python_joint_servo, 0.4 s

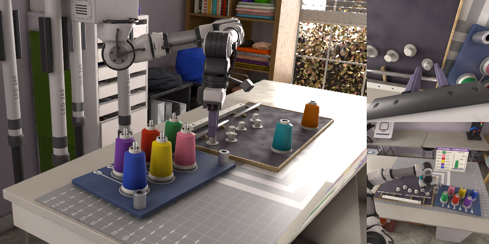R joints -45 101 85 113 78 90 86, 679 -95 50, 0 0 -100, 43 -90 0, 33. Torso joints 639. Base. Camera 1244 -1022 436, -55 77 -32, 81 59 4
arm.servo_j([-0.792, 1.767, 1.478, 1.973, 1.357, 1.577, 1.503])
arm.gripper.move(0.033)
torso.move(0.639)
base.move(0.000, 0.000, 0.000)

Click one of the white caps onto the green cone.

arm.servo_j([-0.792, 1.742, 1.516, 1.986, 1.397, 1.549, 1.497])
